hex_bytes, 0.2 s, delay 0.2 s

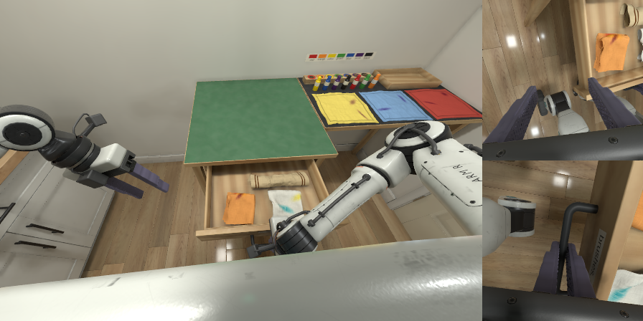R 109 612 86, -1 99 11, -8 -11 99, 12. L -255 420 197, 34 94 2, 94 -34 7, 80. Base. Head -6 54. Camera 1321, 0 81 58, 100 0 0

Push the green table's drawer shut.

7FC8A681A7B27F27FAEFD8008008008008008005FF800800800800800
